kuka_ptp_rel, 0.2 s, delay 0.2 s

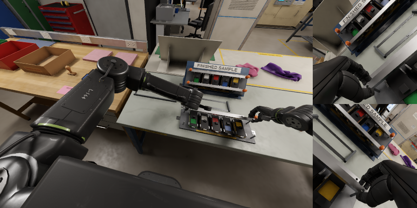R joints 102 80 -122 105 62 -38 40, 508 -410 945, 0 0 -100, 100 0 0, 11, tips 12 27 104, 19 50 105, 4 50 106, -9 36 47, -18 35 43. L joints 89 7 -107 96 48 -76 100, 509 -71 944, 0 0 -100, -100 0 0, 11, tips 13 -26 105, 20 -49 105, 8 -49 106, -9 -35 47, -18 -35 43. Torso joints 763. Base. Camera 127 14 1426, 60 14 -79, 22 -97 0

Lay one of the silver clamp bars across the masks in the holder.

R: PTP_REL {A1 -0.64, A2 -0.44, A3 -0.24, A4 -0.31, A5 -0.80, A6 0.70, A7 0.89}
R: GRIP(0.0)
L: PTP_REL {A1 0.31, A2 -0.37, A3 -1.24, A4 -0.38, A5 0.10, A6 1.03, A7 0.75}
L: GRIP(0.0)
SET_torso({t1 0.9})
